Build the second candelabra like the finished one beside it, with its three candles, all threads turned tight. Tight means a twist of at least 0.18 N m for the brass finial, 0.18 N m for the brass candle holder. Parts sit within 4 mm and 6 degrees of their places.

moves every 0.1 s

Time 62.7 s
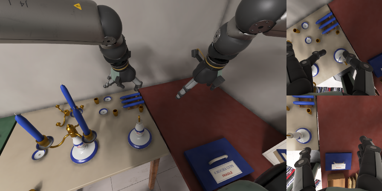C541 R553577346499594535591486539126t500425645i523574647m500574647r477574647e618512290 L483582360508592539596503474045t500532644i523398629m500470646r477397629e427500276

L472466531501496500500
L469468530501496500500
L465472526501496501500
L461474523502496501500
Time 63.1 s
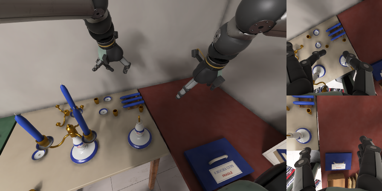C541 R553577346499594535591486539126t500425645i523574647m500574647r477574647e618512290 L470569374506591540598503479045t500532644i523398629m500470646r477397629e430499276

L456480518502496502500
L451487512501495502500
L449497505501495502500
L449506500501496502500
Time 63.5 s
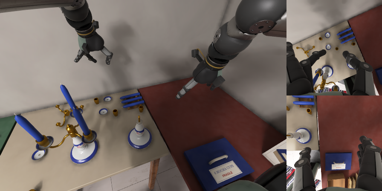C541 R553577346499594535591486539126t500425645i523574647m500574647r477574647e618512290 L449563380500591542599506486045t500532644i523398629m500470646r477397629e426499275

L450515496501496502500
L451522493501496503500
L455528490501496502500
L459530489500497502500
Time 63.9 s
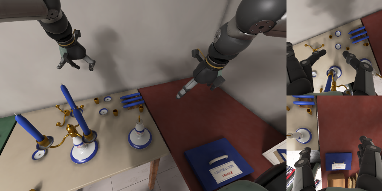C541 R553577346499594535591486539126t500425645i523574647m500574647r477574647e619512290 L429572378495590543599509491045t500532644i523398629m500470646r477397629e414501272

L459534487500497502500e469517497
L462534487501497502500e468519497
L463536487501497502500
L464536487501497502500e473520496
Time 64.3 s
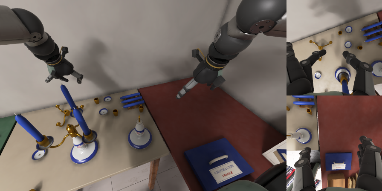C541 R553577346499594535591486539126t500425645i523574647m500574647r477574647e619512290 L412587373491590543599512496045t500532644i523398629m500470646r477397629e400508270

L465537487500497502500e472526496
L465537487500497502500
L466538486501498502500
L468537487501498502500
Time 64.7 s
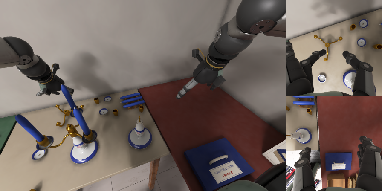C541 R553577346499594535591487539126t500425645i523574647m500574647r477574647e619512290 L397604368486589543599515500045t500532644i523398629m500470646r477397629e389518267

L472532488
L479523492500498501500e486520497
L485516494e489518498
L490510496
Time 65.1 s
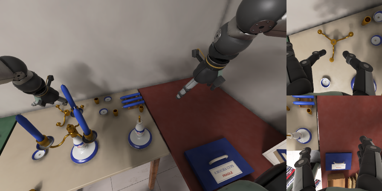C541 R553577346499594535591486539126t500425645i523574647m500574647r477574647e619512290 L387616365484589543599517502045t500532644i523398629m500470646r477397629e382525265

L494505497
L496503498
L497501499
hold
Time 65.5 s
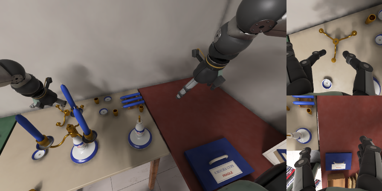C541 R553577346499594535591486539126t500425645i523574647m500574647r477574647e619512290 L385617364484589543599517503045t500532644i523398629m500470646r477397629e381527265

hold
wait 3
L501499499
hold
hold
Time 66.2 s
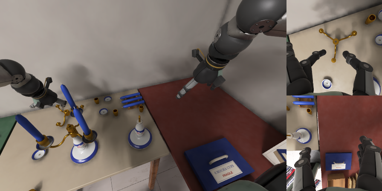C541 R553577346499594535591486539126t500425645i523574647m500574647r477574647e619512290 L385617364484589543599517503045t500532644i523398629m500470646r477397629e381527265

hold
B503500500
B512500499
B523499498
L499502502500500500500 B528499497
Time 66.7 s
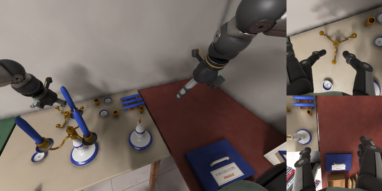C541 R553577347499594535591486539126t500425645i523574647m500574647r477574647e618512292 L384617365484589543599517503045t500532644i523398629m500470646r477397629e381527267

B523499498
hold
hold
hold
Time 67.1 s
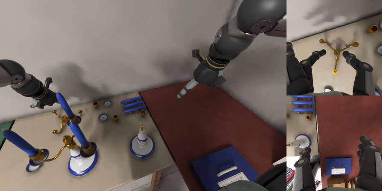C542 R553578345499594534591486539126t500425645i523574647m500574647r477574647e620512287 L385618363484589543599517502045t500532644i523398629m500470646r477397629e382526262

hold
hold
hold
hold
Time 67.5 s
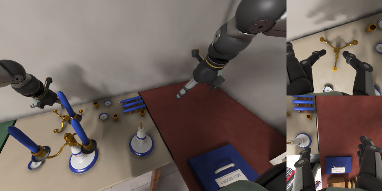C541 R553577346499594535591486539126t500425645i523574647m500574647r477574647e619512290 L385618365484589543599517503045t500532644i523398629m500470646r477397629e382527265

hold
hold
hold
L499497499499501497500
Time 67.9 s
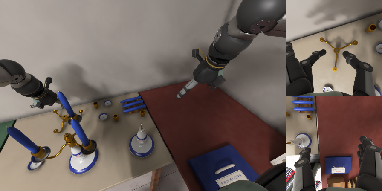C541 R553577346499594535591486539126t500425645i523574647m500574647r477574647e619512290 L385617364484589543599517503045t500532644i523398629m500470646r477397629e381527265

L498498500499501493500
L497510499499502490500
L496523498498502489500
L497527498499501492500
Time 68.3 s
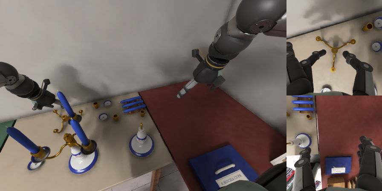C541 R553577346499594535591486539126t500425645i523574647m500574647r477574647e619512290 L384622364497591541600504500045t500532644i523398629m500470646r477397629e379531264

L499524498500501496500
L500518498
L500512499
L500507499
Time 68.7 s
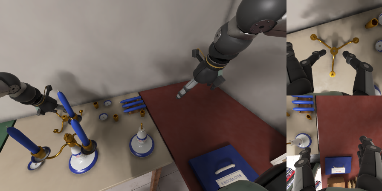C541 R553577346499594535591486539126t500425645i523574647m500574647r477574647e619512290 L384630364500591541600500499045t500532644i523398629m500470646r477397629e378536264

L500505499
hold
hold
hold
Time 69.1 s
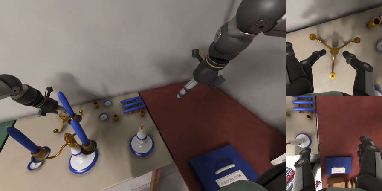C541 R553577346499594535591486539126t500425645i523574647m500574647r477574647e619512290 L384632364500591541600500499045t500532644i523398629m500470646r477397629e378537265

L501508498500500499500
L501517498
L500520499
L499519499
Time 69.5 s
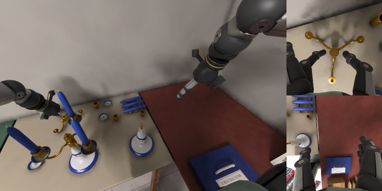C541 R553577346499594535591486539126t500425645i523574647m500574647r477574647e619512290 L384639364501591541600500499045t500532644i523398629m500470646r477397629e378540266

L500515499
L500510498
L500505499
L500504499
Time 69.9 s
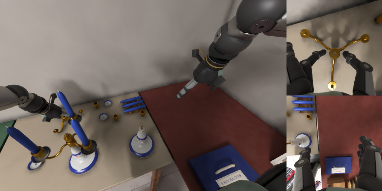C541 R553577346499594535591486539126t500425645i523574647m500574647r477574647e619512290 L384643364501591541600500499045t500532644i523398629m500470646r477397629e378543267

hold
hold
Lm500501500
Lt500496500m500505500
Lt500492500m500508500
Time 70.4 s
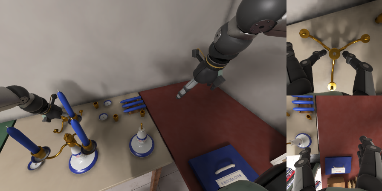C541 R553577346499594535591486539126t500425645i523574647m500574647r477574647e619512290 L384644364501591541600500499041t500531644i523398629m500473646r477397629e378544267

Lt500489500m500511500
Lt500490500m500504500
Lt500496500m500504500
Lt500501500m500502499
Lt500489496i500503503m500520493r500502502
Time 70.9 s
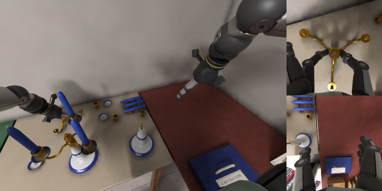C541 R553577346499594535591486539126t500425645i523574647m500574647r477574647e619512290 L384644364501591541600500499028t500524645i523398629m500478647r477397629e378544267

Lt500478490i500506505m500536482r500505504
Lt500471486m500542475r500508506
Lt500476490i500506505m500534482r500507505
Lt500482493i500506505m500526488r500506505
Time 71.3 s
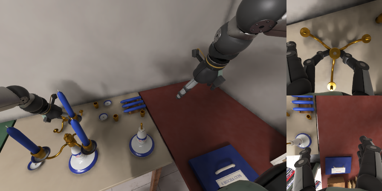C541 R553577346499594535591486539126t500425645i523574647m500574647r477574647e619512290 L384644364501591541600500499022t500522644i523403634m500482646r477405635e378544267

Lt500488496i500507505m500518493r500507504
Lt500489497i500507505m500516494r500507504
Li500506504r500507504
L500497498t500489497i500506504m500516494r500507504
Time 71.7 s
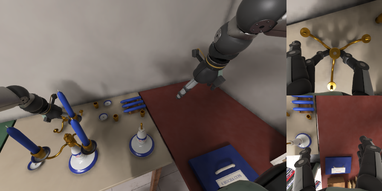C541 R553577346499594535591486539126t500425645i523574647m500574647r477574647e619512290 L384644364501591541600500499023t500523644i523411640m500482646r477412640e378544267

L500487498500501500500t500489497m500515495r500507504
L501475499500503500500t500490497i500503501r500507504
L507461501499508500500t500488496i500501500m500518493r500506503
L514453501498513500500t500486495m500521491
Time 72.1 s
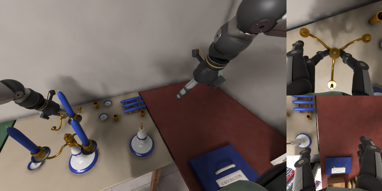C541 R553577346499594535591486539126t500425645i523574647m500574647r477574647e620512290 L385635364503592540600500493024t500522644i523416642m500481646r477420644e378538265

L523452504499515500500t500485495i500503502m500523490
L529456505499514500500t500484494i500504502m500525489
L535460505499513500500t500483493m500527487
L538463504500512500500i500501500
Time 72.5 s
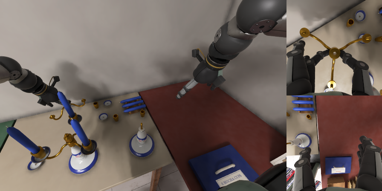C541 R553577346499594535591486539126t500425645i523574647m500574647r477574647e619512290 L397616366511592537596500472023t500522644i523419644m500481646r477422645e383528266

L541467503500512500500i500502500m500526488
L542469502500512500500t500484494i500502501
L544472501500511500500
L547473500501510499500
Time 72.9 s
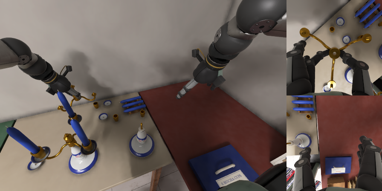C541 R553577346499594535591486539126t500425645i523574647m500574647r477574647e619512290 L416603368517592534590500456023t500522644i523421645m500481646r477422645e389520269

L547476497501509499500
L547478494501509499500
L546480491501508499500
L548482488501507499500
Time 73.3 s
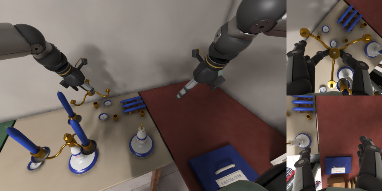C541 R553577346499594535591486539126t500425645i523574647m500574647r477574647e619512290 L436594366522592533583500444023t500522644i523421645m500481646r477422645e395515271

L548486483500505500500e515488503
L547487480500505500500e514488502
L545490476501504499500e509491500
L544492471501503499500
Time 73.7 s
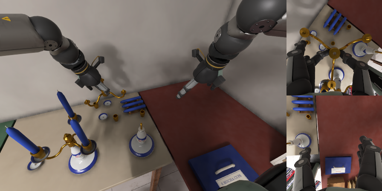C541 R553577346499594535591487539126t500425645i523574647m500574647r477574647e619512290 L457590358525592532579500438023t500522644i523421645m500481646r477422645e400510271

L541494467
L538494464500502500500
L534495461
L532497458
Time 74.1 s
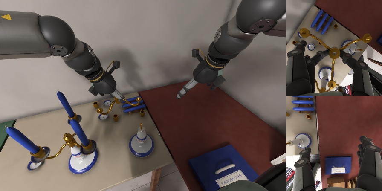C541 R553577346499594535591486539126t500425645i523574647m500574647r477574647e619512290 L474588343525591532577501436023t500522644i523421645m500481646r477422645e402506270

L528500456500501499500
L523503457
L516507465
L510511475
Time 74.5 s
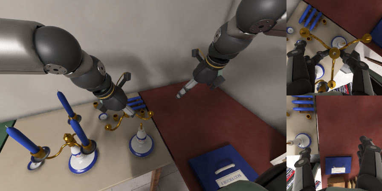C541 R553577346499594535591486539126t500425645i523574647m500574647r477574647e619512290 L485590326526591532577500436023t500522644i523421645m500481646r477422645e402505269

L505511485e503501503
L503510492
L500506496
L499505497
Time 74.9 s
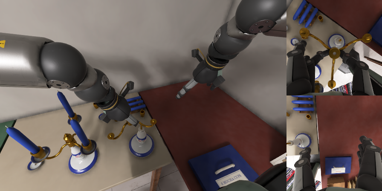C541 R553577346499594535591486539126t500425645i523574647m500574647r477574647e619512290 L487595322526591531577500436023t500522644i523421645m500481646r477422645e403505270

hold
hold
hold
L508501502499499501500
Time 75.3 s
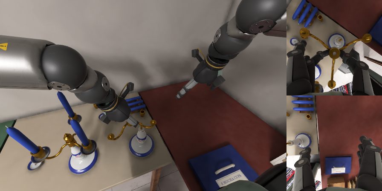C541 R553577346499594535591486539126t500425645i523574647m500574647r477574647e619512290 L487596322526591531577500436023t500522644i523421645m500481646r477422645e403506270

L516505505498499502500
L520507507498499502500
L518505507498499502500
L513503504499499501500
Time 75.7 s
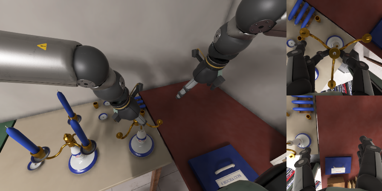C541 R553577346499594535591487539126t500425645i523574647m500574647r477574647e618512290 L494599326523593528578500437023t500522644i523421645m500481646r477422645e413507276

L509502502499499500500
L505500501
L503500500500500501500
hold
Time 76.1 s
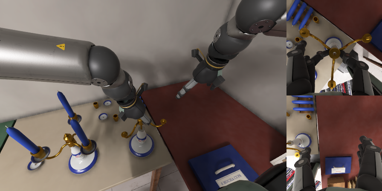C541 R553577346499594535591486539126t500425645i523574647m500574647r477574647e619512290 L497600327522594527578500438023t500522644i523421645m500481646r477422645e417507279

hold
hold
hold
hold
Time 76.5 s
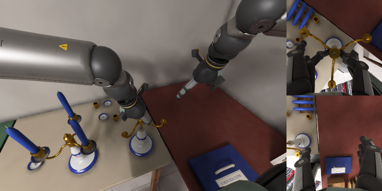C541 R553577346499594535591486539126t500425645i523574647m500574647r477574647e618512290 L497601327521594528578500438023t500522644i523421645m500481646r477422645e417507279

hold
hold
L499498498
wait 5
L500499499
L500501499
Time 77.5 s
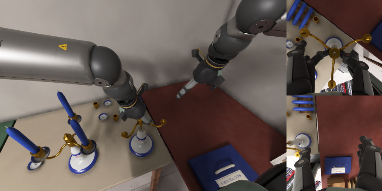C541 R553577346499594535591486539126t500425645i523574647m500574647r477574647e619512290 L497601327521594528578500438023t500522644i523421645m500481646r477422645e417507279

L499503499
L499503498
L499503498
L499502498
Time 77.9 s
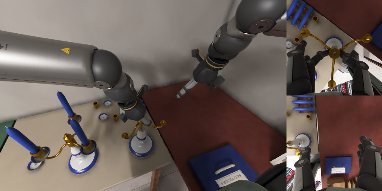C541 R553577346499594535591486539126t500425645i523574647m500574647r477574647e619512290 L497603327521594527578500438023t500522644i523421645m500481646r477422645e417508279

L499501498
hold
L499499499
hold
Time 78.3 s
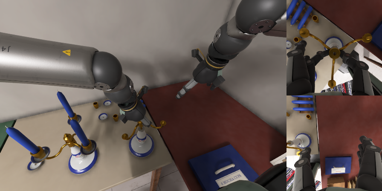C541 R553577346499594535591486539126t500425645i523574647m500574647r477574647e618512290 L497604327522594527578500438023t500522644i523421645m500481646r477422645e417509280

hold
L499507498
L500515498
L499516498
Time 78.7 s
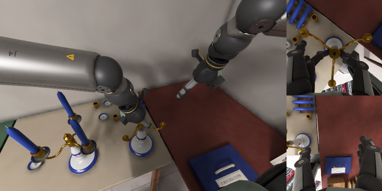C541 R553577346499594535591486539126t500425645i523574647m500574647r477574647e618512290 L497607327521594527578500438023t500522644i523421645m500481646r477422645e418511281

L499511499
L499507498
L499504498
hold
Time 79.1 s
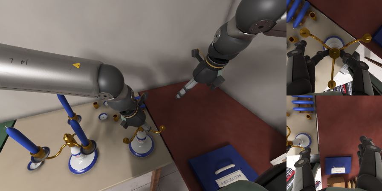C541 R553577346499594535591486539126t500425645i523574647m500574647r477574647e618512290 L497612327522594528578500438023t500522644i523421645m500481646r477422645e418513283

L499499499
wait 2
L499499498t500485495i500501500m500521491
Lt500494500m500515495r500501500
Lt500516507i500502501m500492504r500502501
Lt500539505i500503501m500465505r500503501
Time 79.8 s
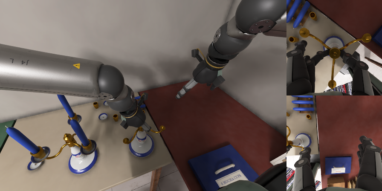C541 R553577346499594535591486539126t500425645i523574647m500574647r477574647e618512290 L497612327521594528578500438026t500524646i523422645m500481647r477423645e418513283

Lt500546501i500503501m500450501r500503501
L500500499t500541495i500503501m500455497
Lt500524494
Lt500513495m500487496
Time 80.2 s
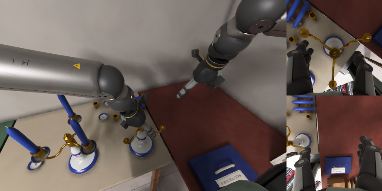C541 R553577346499594535591486539126t500425645i523574647m500574647r477574647e618512290 L497612327521594528578500438120t500569647i523426646m500431648r477426646e418513283

Lt500507498
Lm500497499
hold
L499491499
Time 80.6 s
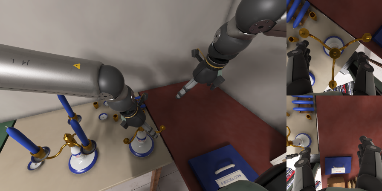C541 R553577346499594535591486539126t500425645i523574647m500574647r477574647e619512290 L497612327522594528578500438126t500576645i523426647m500426647r477426646e418513283

L499480499r500501500
L497466497500498500500t500496500i500504500m500504500r500505500e497481487
L494454494500496499500t500492500i500507500m500508500r500508500e494475480
L489450491500494499500t500490499i500510500m500510500r500510500
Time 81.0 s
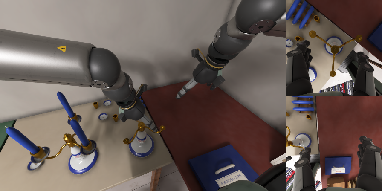C541 R553577346499594535591487539126t500425645i523574647m500574647r477574647e618512290 L496598326521594528580500440124t500572646i523430647m500430647r477431647e416506277

L484449489500492499500t500490499i500510500m500510500r500510500
L481450486500489499500t500491499i500511500m500510500r500510500
L479453485500488499500t500493500i500511500m500511500r500511500
L476453483500486498500t500494500i500511500m500511500r500511500
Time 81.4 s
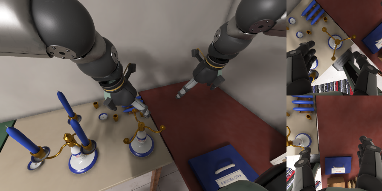C541 R553577346499594535591486539126t500425645i523574647m500574647r477574647e619512290 L488577321518593532588499453101t500561645i523443647m500443647r477443647e409496265

L474457481500485498500t500494500i500511500m500511500r500512500
L470460479500484498500t500493500i500511500m500511500r500512500e483485466
L467463478500482498500t500492500i500511500m500511500r500512500
L464468476500480497500t500491500i500511500m500511500r500512500
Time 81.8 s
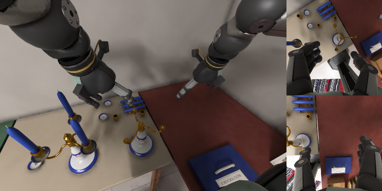C541 R553577346499594535591487539126t500425645i523574647m500574647r477574647e619512290 L476559313513592536597496476081t500555645i523456647m500456647r477457647e401490250

L461475474499479497500t500490500i500512500m500512500r500512500
L458483473498477497500t500490500i500512500m500512500r500510500
L456490472498476497500t500490500i500505500m500505500r500505500e480499461
L456498472499476496500t500490500i500505500m500505500r500504500e480501458
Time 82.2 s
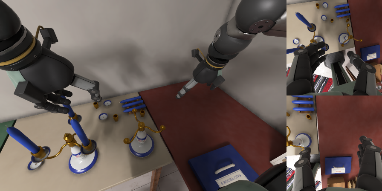C541 R553577346499594535591487539126t500425645i523574647m500574647r477574647e619512290 L458552302506592538599490510059t500544645i523468647m500468647r477469647e391490234

L457504472499477496500t500490500e478509465
L457510473498477495500t500489500e476516472
L458515474497477495500t500495499i500504499m500504499r500503499e476520475
L458519475496476494500t500486496i500508498m500508498r500508498e476522477
